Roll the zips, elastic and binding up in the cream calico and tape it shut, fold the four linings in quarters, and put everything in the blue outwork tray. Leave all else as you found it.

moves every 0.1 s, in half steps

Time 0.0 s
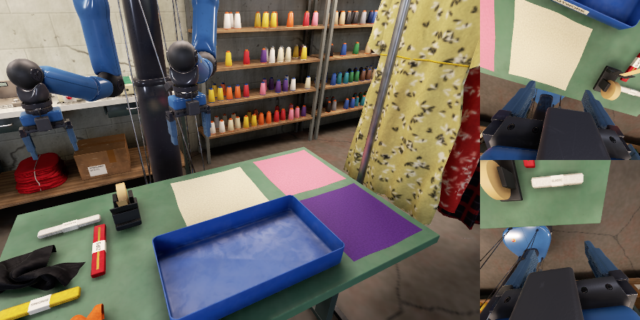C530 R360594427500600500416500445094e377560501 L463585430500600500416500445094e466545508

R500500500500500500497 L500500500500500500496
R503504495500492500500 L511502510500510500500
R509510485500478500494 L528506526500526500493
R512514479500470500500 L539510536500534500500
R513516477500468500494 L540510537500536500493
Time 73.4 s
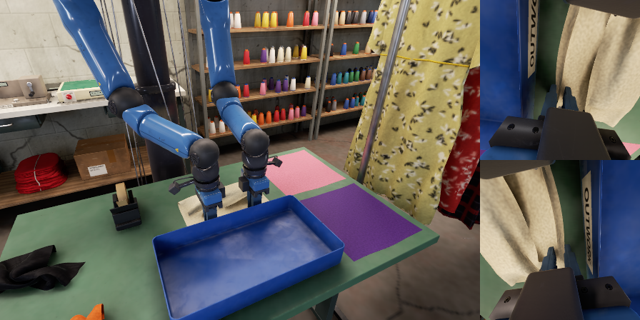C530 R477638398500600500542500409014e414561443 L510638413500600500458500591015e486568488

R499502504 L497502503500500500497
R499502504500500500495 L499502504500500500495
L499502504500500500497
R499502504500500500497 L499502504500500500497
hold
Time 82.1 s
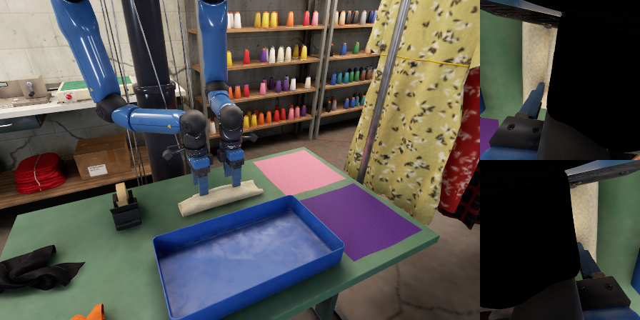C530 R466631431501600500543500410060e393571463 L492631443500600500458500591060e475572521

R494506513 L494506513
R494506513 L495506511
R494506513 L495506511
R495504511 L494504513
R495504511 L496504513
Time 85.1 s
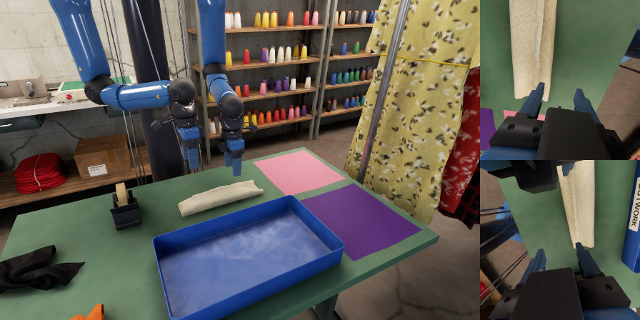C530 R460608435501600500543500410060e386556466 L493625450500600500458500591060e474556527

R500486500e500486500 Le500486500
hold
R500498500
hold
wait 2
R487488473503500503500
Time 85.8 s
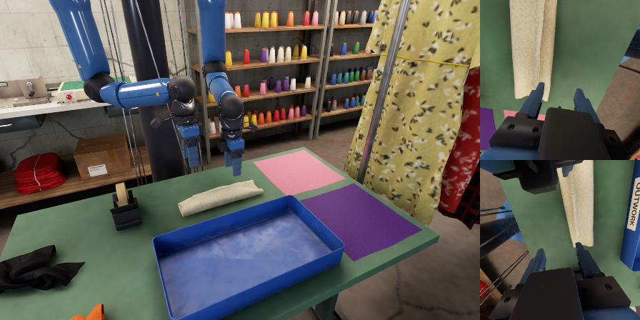C530 R460607435501600500543500410060e386555466 L493625450500600500458500591060e474554527

R475478446505500504500
R471478437506502502500
R471480439505500504500
R470482441503500503500
R471486443503500503500
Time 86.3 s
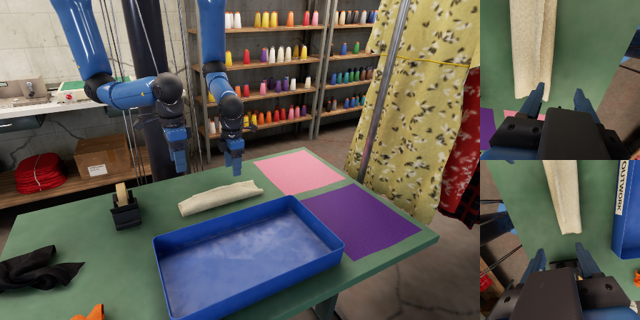C530 R453601419498600505542505409060e389554462 L493625450500600500458500591060e474554527

R470490447505500504500
R470492447505500504494
R466496448505500504500
R466500448507500504500
R464502445509500505500
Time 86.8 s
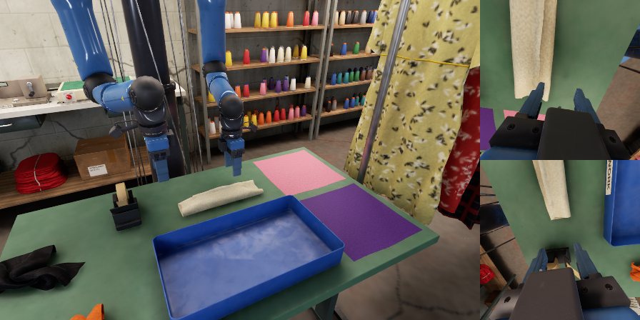C530 R444600404495599511542512410054e392553455 L493625450500600500458500591060e474554527

R464504445509500505495
R464506447507500504500
R465506450506500506495
R466506454508500507500
R466506460509500505495
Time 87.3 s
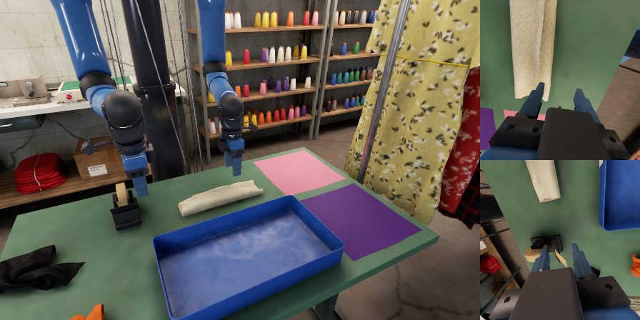C530 R434602390490598520541522412044e395550445 L493625450500600500458500591060e474554527

R468506469507500504500
R470508476507500504495
R471510485507500504500
R473510492508500502496
R475512499506500502500
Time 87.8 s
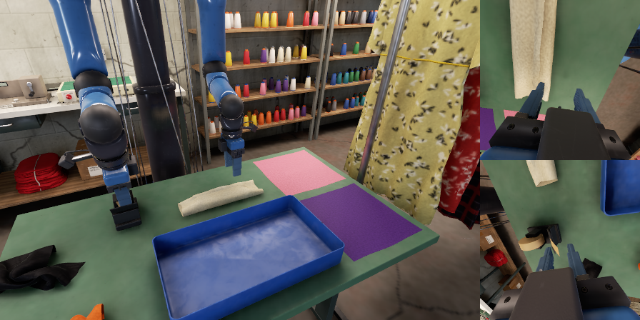C530 R426604384487595528540530414030e395548439 L493625450500600500458500591060e474554527

R479512502505500504500
R487508502
hold
hold
hold
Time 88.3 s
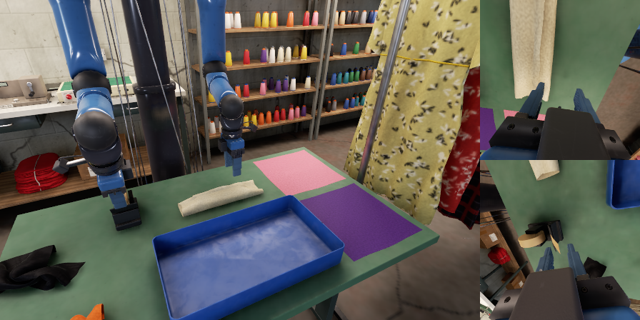C530 R423606384486594530540533414030e395548438 L493625450500600500458500591060e474554527

R499504504504500501497
R498508506506500502496
R496508505507500504500
R496508507507500504500
R498510508508500502496
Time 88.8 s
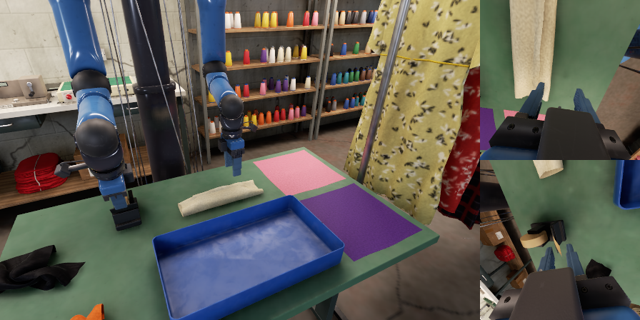C530 R422608386483592535539539416024e396547437 L493625450500600500458500591060e474554527

R498510508508500502496
R498510508507500504500
R498508508507500504500
R499504504
R499500502502500501500
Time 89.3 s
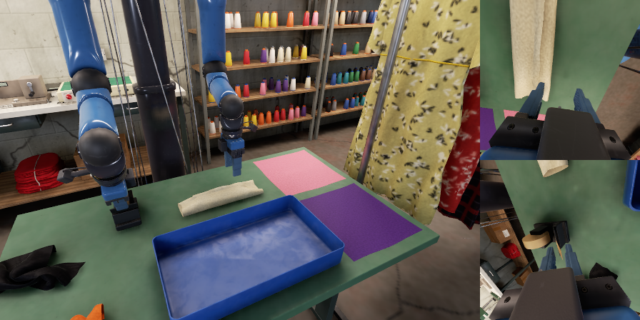C530 R421611387481589540538545419022e397546434 L493625450500600500458500591060e474554527

R498500499
hold
R500500500500500500495
hold
hold
hold
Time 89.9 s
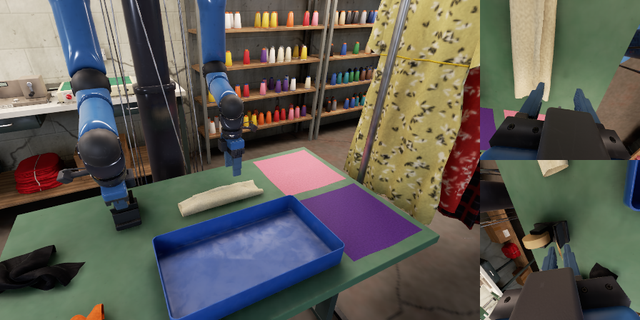C530 R421611387481589541538545419017e397546434 L493625450500600500458500591060e474554527

R499500502500500500495
hold
R500498500500500500496
hold
R500500500500500500497
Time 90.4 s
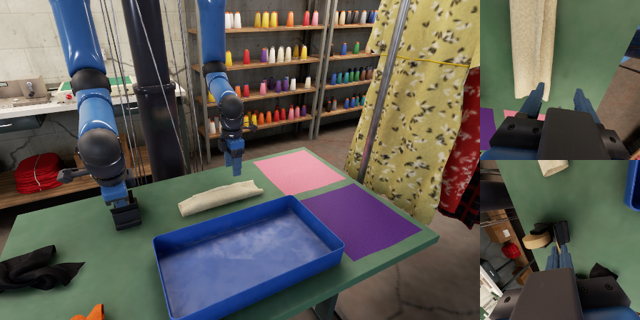C530 R421611387481589541538545419006e397546434 L493625450500600500458500591060e474554527

hold
hold
hold
R499496504496500499500
R496492507493500496500
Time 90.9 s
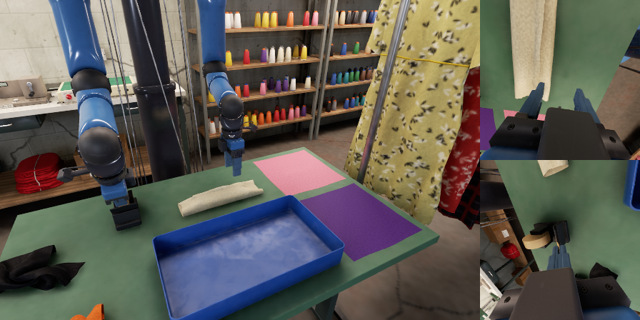C530 R421610388482590539538543418002e396547435 L493625450500600500458500591060e474554527

R495492509491500495500
R496490507491500495500
R496488505490500497500
R497486503490500497500
R499484502491500495500
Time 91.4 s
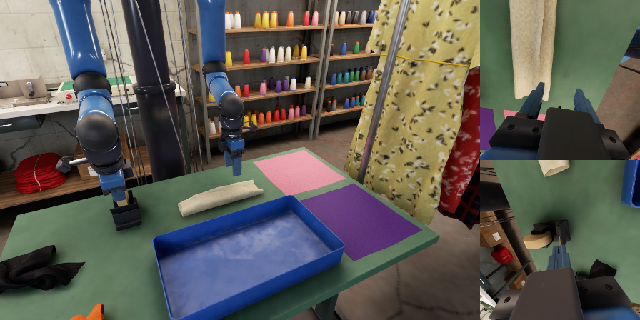C530 R420608390485594531539535415002e393550442 L493625450500600500458500591060e474554527

R499484502491500495500
R499482502490500497500
R499482502489500496500
R499478502491500495500
R499480502491500495500
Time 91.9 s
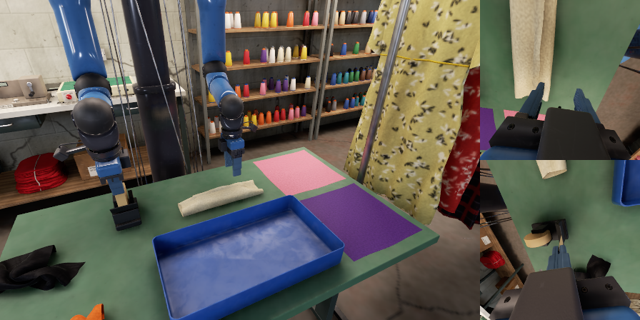C530 R420603390490597522541525412002e390552448 L493625450500600500458500591060e474554527

R499484502491500495500
R499486504491500495500
R501486502490500497500
R501486502492500498500
R505486504493500496500
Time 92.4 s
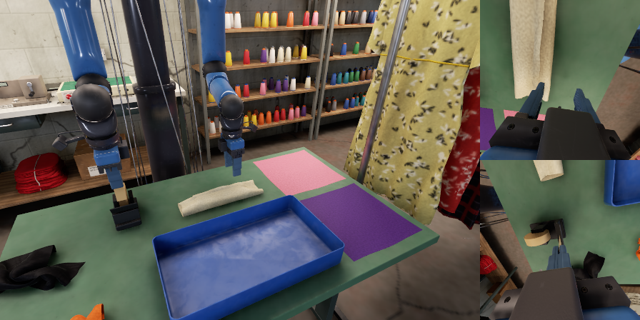C530 R420599391493599514541516410002e388553453 L493625450500600500458500591060e474554527

R507486504493500496500
R509484505493500496500
R510484503493500496500
R506490502494500498500
hold
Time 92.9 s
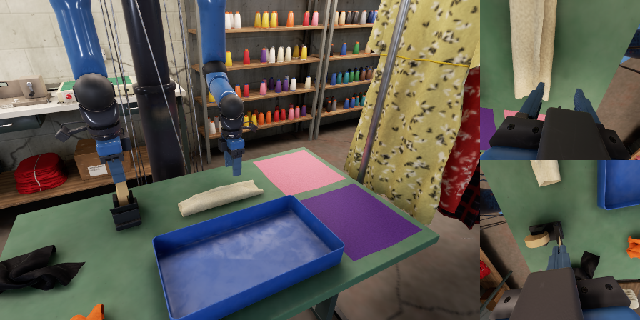C530 R422596392496600508542509410002e387554456 L493625450500600500458500591060e474554527

hold
hold
R526500512 L506494502495500503495
R551502526502500501500 L513490504492498506500
R561502533504500501500 L517490507489498507500
R560502535 L515492505489500507500
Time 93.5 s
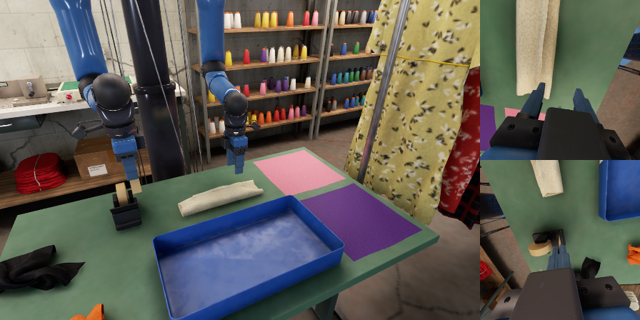C530 R431596396495599510542511410002e389553455 L495623451496600495457503590055e472554529

R561504533502500501500 L513494504489500507495
R559506533504500501500 L510494501489500507500
R558508535508500502500 L506496500491500508495
R560512537510500503500 L505498497492498506500
R563518540511500505500 L503498497491498508495
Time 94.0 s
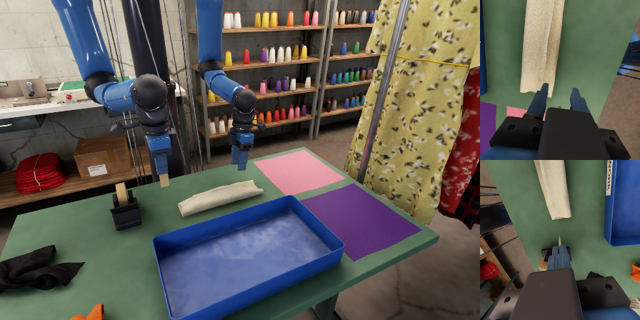C530 R447599406493599515541516410002e395552453 L498622451489598485456508590045e469553531

R567522541513500506500 L501498498491500508500
R564524543511500504500 L499502498491500508495
R562526542511500504500 L499502496491498508500
R559528541511500504500 L499502496491498508495
R553528537511500504500 L499504496491498508500
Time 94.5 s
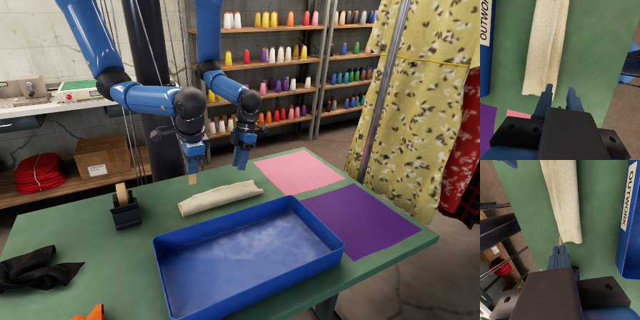C530 R465606418487596525540528413002e407548449 L498622450482596477455512588030e467553531

R546528533511500504500 L499506496491498508495
R542526527511500504500 L500506494491500508500
R535524523511502505500 L500506494491500508495
R531524522511502505500 L502506494491498508500
R525522520511500504500 L501504498494498505495
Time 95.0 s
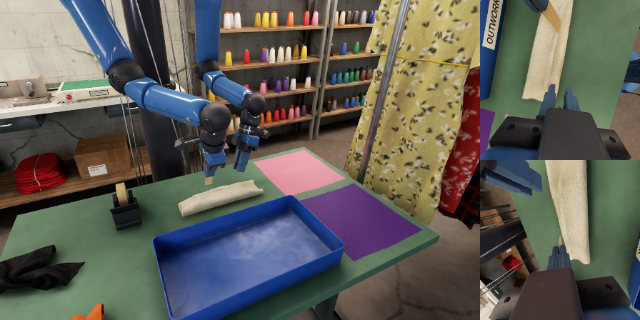C530 R476613426483592536538540416002e419542445 L498624449475592469452516586020e466553530

R522522517511500504500
R519522514511500504500 L500500500500500500495
R513520512510500503500 L500500500
R506512506506500502500 L500500500500500500497
hold
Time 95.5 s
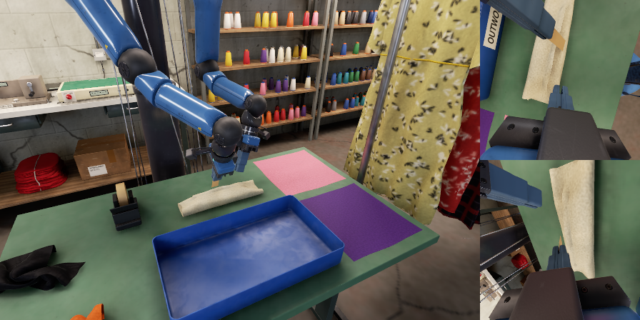C530 R480619429479587544537549421002e429534440 L498625449474591468452517586004e466553529

R500498500500500500500 L498498499500500500497
hold
hold
hold
hold
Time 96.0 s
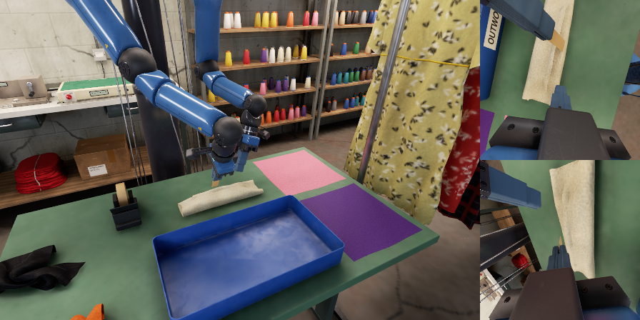C530 R480619429479587544537549421002e430534440 L498624449474591468452517586000e466553530

Re495510503 Le499506502
R500498500e490524505 Le498514501
Re488536507 L499498502e497522503
Re487542509 Le497528503
Re487546509 Le497532503
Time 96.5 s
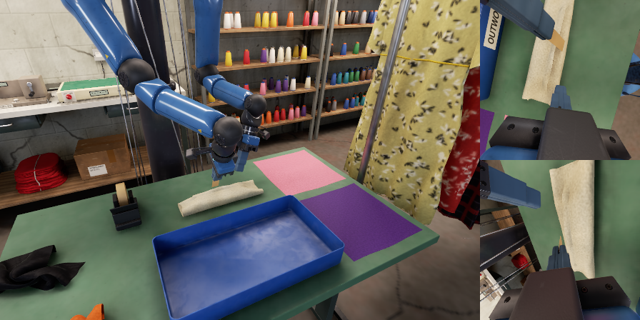C530 R480619429480587544537548421002e427541441 L498624449475591468452517586000e465558530

Re488548507 Le497536503
Re490548505 Le499538502
Re492546506 Le499540502
Re494542505 Le500538500
Re495538503 L500500500e500534500
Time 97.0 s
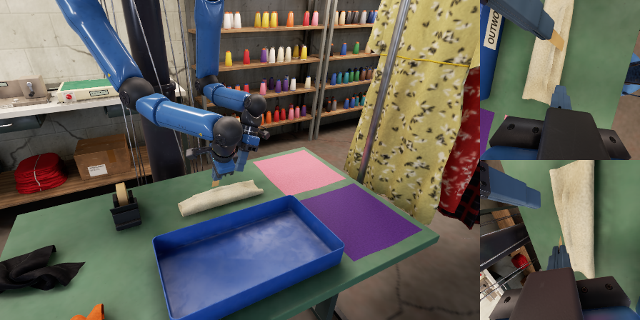C530 R480618429480588544537548421002e424554443 L498624449475591468452517586000e465568531

Re498532501 Le501530498
R499502502e498524501 Le501524498
Re500516500 L500500500e501516498
Le501510498
hold
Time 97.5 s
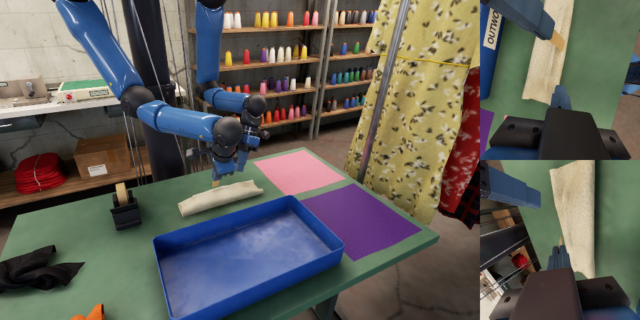C530 R480619429479587544537549421002e423560444 L498625449474591468452516586000e465574531

hold
hold
R499508502504500501500
R497518503506500502500
R497520503505500504500
R499516502505500504500
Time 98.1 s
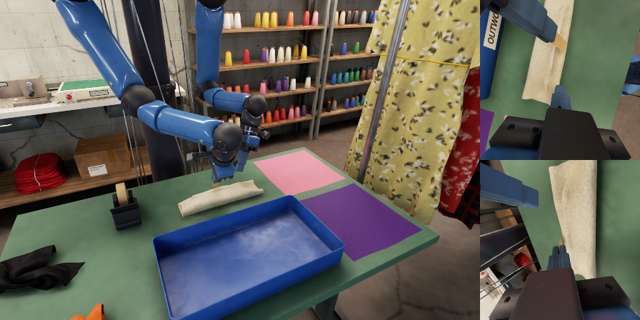C530 R480622430478586547536552422002e425559443 L498625449474591468452517586000e465574531

R500514500506500502500
R500512500506500502500
R499512502506500502500
R500510500504500501500
R501508498504500501500
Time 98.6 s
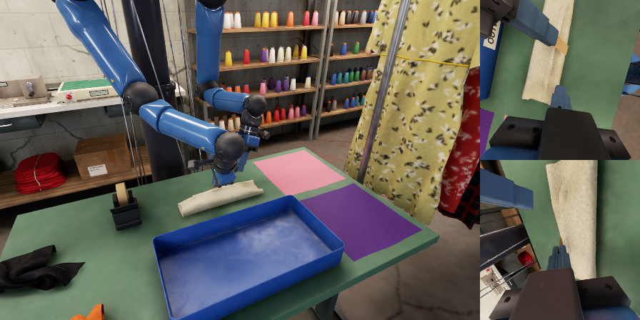C530 R480625430476583551535556425002e427556440 L498625449474591468452517586000e465574531

R501506496
R504506495
R504506495
R502506494
R502504494
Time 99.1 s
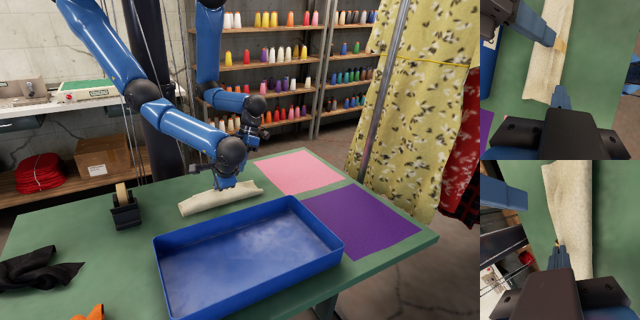C530 R481627429476582552535557426002e430554438 L498625449474591468452517586000e465574531

R502504494
R502504494
R502504494
R501504496
R501504496
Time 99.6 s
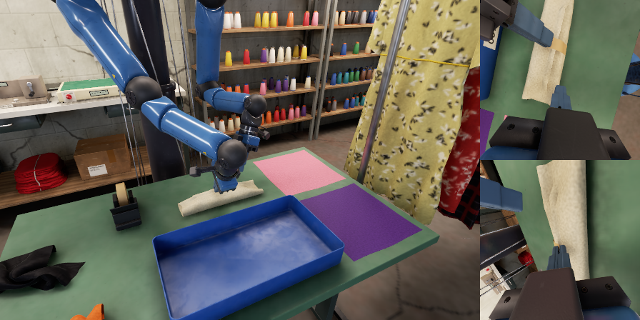C530 R481628427476582552535557426002e432552436 L498625449474591468452517586000e465574531

R501504496
hold
hold
hold
hold
hold
hold
R500500500
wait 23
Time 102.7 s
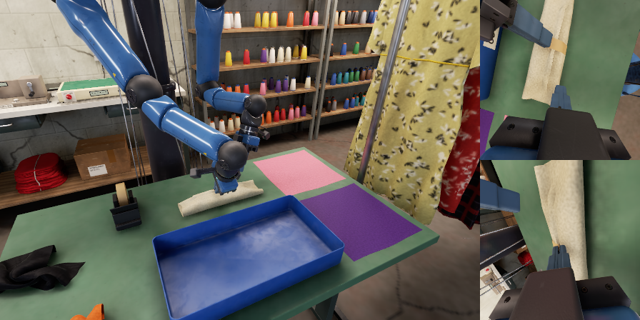C530 R481629427476582552535557426002e433551436 L498625449474591468452517586000e465574531

R500498500499500502505
R500498500500500500507
R502498499
R501498498502500501509
R501496498
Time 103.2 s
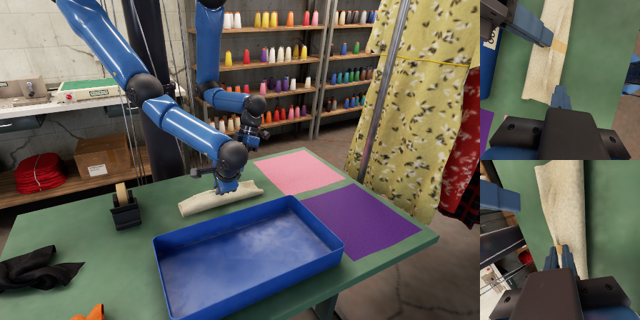C530 R482629427476582552534558426012e433550435 L498625449474591468452517586000e465574531

R501496498500500500504
R501496498
hold
R501498498
hold
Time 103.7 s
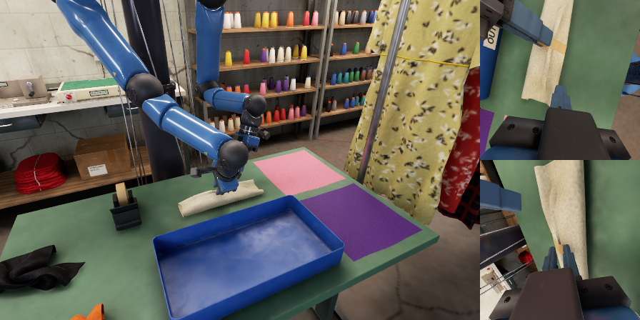C530 R482628426476582552534558426016e433550435 L498625449474591468452517586000e465574531

hold
hold
L480500490498500493500
L460502481494498486500
L456502480492496485500
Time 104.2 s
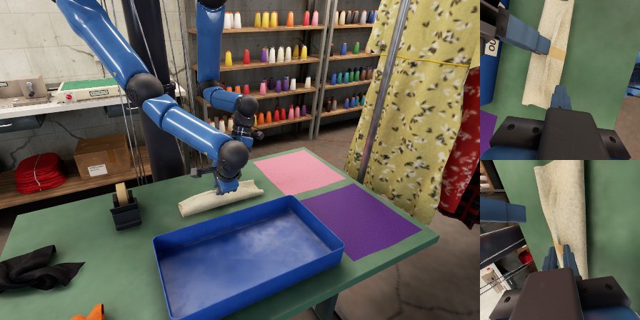C530 R482628426476582552534558426016e433550435 L492625446481592466453522585000e465573535

R499498502 L460502481492496485500
L464502483492496485500
L466504481492496485500
L472504483494496486500
L476504484494498486500
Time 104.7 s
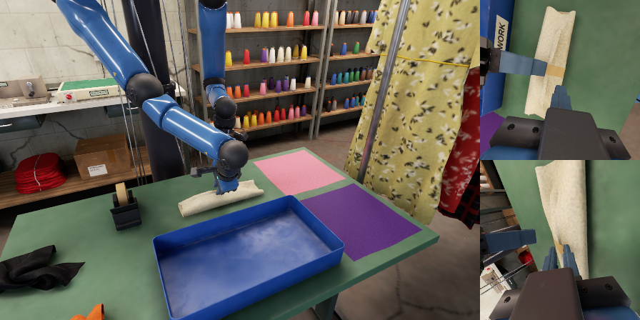C530 R482628426476582552534558426016e433550435 L483626441496591459454534582000e471571543

L477508485493498488500
L479510485497498491500
L484512483498500493500
L487512479496500493500
L491514481496498493500
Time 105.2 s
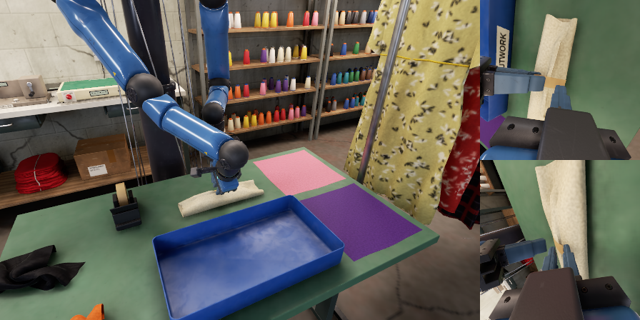C530 R482628426476582552534558426016e433550435 L479629436504590456456542580000e477572542

L496512486498498493500
L499512491499500496500
L500510492
L502510494
L503508497
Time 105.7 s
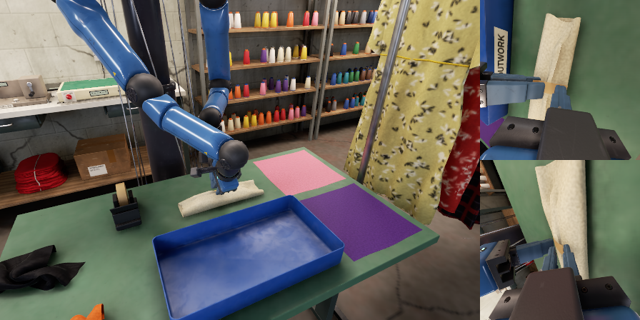C530 R482628426476582552534558426016e433550435 L479632434507589455457543579000e478573540

L502508499
L501508498
hold
hold
L500500500
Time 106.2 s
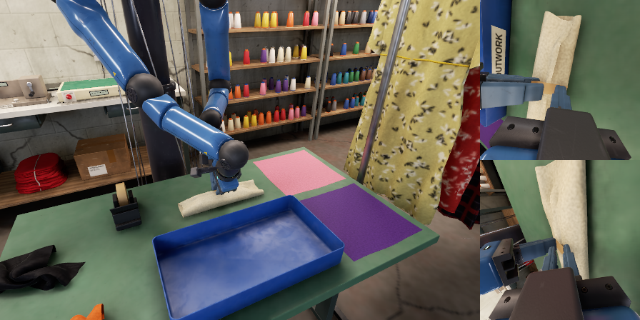C530 R482628426476582552534558426016e433550435 L479634433507589455457543579000e478573539

hold
hold
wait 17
L500502500
L501504498
L501504498
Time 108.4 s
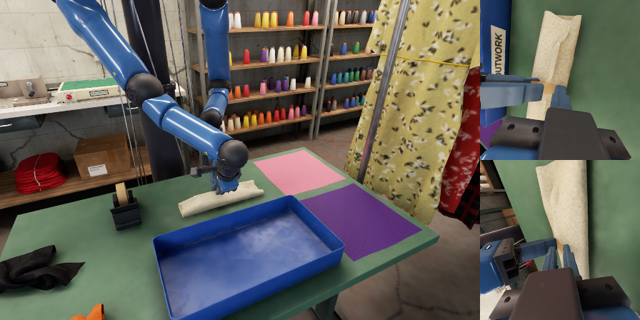C530 R482628426476582552534558426016e433550435 L479634433507589455457543579000e478573539

R501500498498500499500
R501500496494500498500 L500506500
R504500493489500495500
R505500491487500494500
R505498489487500494503
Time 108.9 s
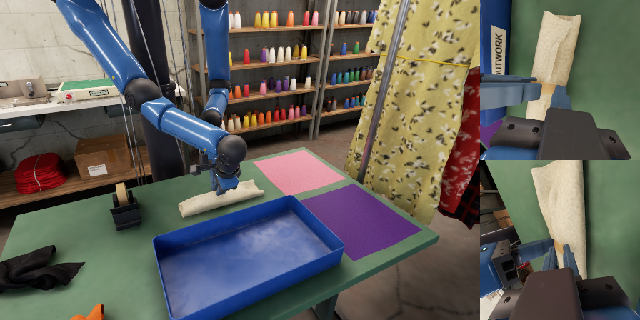C530 R483628425479587545536550421016e430554438 L479634433507589455457544579000e478573539

R505498489485500493500
R507500490485500493500
R505502491485500493500
R504502493485500493500
R504502495485500493500
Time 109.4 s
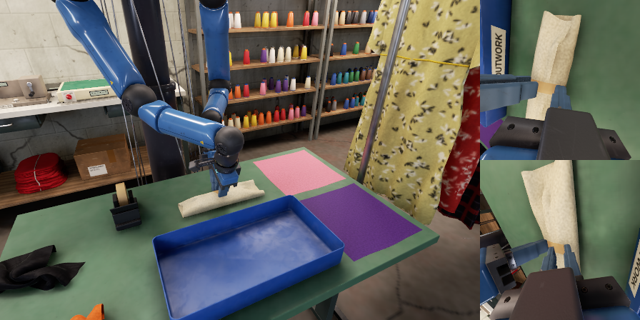C530 R484628422485593532539536415019e425559442 L479634433507589455457544579000e478573539

R502502494485500493500
R502502492485500493500
R502504492485500493500
R504504495483500493500
R503504497485500493500
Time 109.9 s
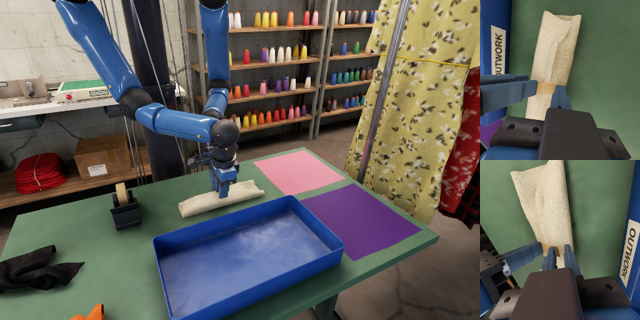C530 R485629421491598518541520411019e420563447 L479634433507589455457544579000e478573539

R501504496487500494500
R501502496489500495500
R501504498491500495500
R501506498491500495500
R501506498491500495500
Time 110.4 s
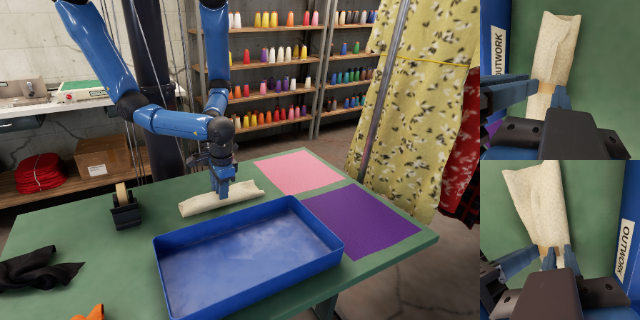C530 R485630420496600508542509410019e416566451 L479634433507589455457544579000e478573539

R501506498491500495500
hold
R500502500498500499500
hold
hold
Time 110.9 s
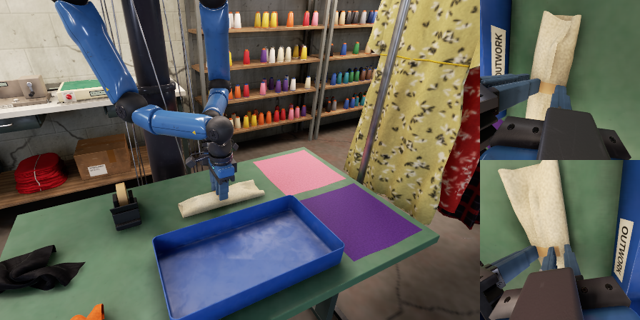C530 R485630420498600505542505409019e414567452 L479634433507589455457544579000e478573539

R500502500502500501500
R500506500505500504500
R501506498505500504500
R501504498506500502500
R500504500506500502500
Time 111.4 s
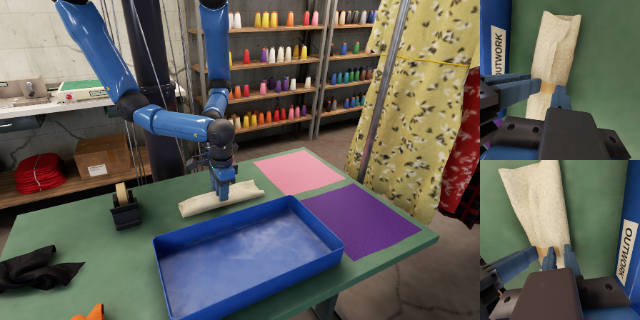C530 R485631420496599509542510410019e416566451 L479634433507589455457544579000e478573539

R500504500505500504500
hold
hold
hold
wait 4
R501492496 L497490510
